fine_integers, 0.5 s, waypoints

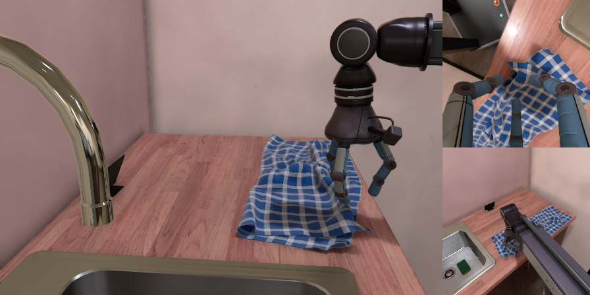R 278 -394 80, -5 6 -100, 64 -77 -8, 49, tips 0 -33 147, 28 17 147, -28 16 147. Camera 896 -37 369, -63 -71 -30, -75 66 -1
27841,-39436,7961,-28857,-10432,440,4875,0,-3252,14678,2798,1663,14673,-2767,1618,14694

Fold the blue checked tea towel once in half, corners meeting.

29251,-38045,8056,-29226,-9055,408,4846,0,-3262,14676,2802,1676,14667,-2783,1616,14688
